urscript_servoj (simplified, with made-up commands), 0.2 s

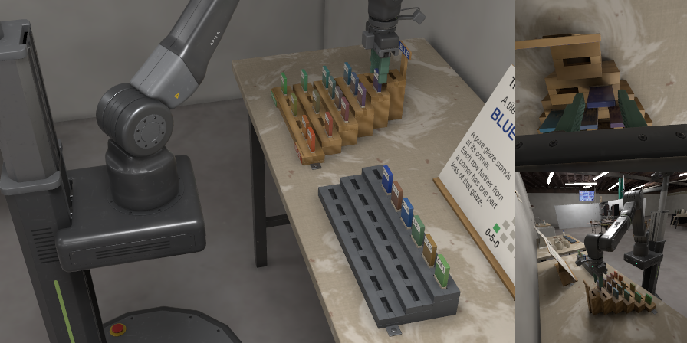R joints -28 55 54 0 71 27, 665 244 963, 0 0 -100, 1 -100 0, 45. Torso joints 487. Base. Camera 89 -1206 1802, 14 79 -59, 98 -20 -3
servoj([-0.4823, 0.9611, 0.9496, 0.0015, 1.2310, 0.4747])
rq_move(151)
set_torso([0.487])
set_base([0.000, 0.000, 0.0000])

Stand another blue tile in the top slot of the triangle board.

servoj([-0.4795, 0.9256, 0.9324, 0.0015, 1.2830, 0.4720])
set_base([0.000, 0.000, -0.0002])
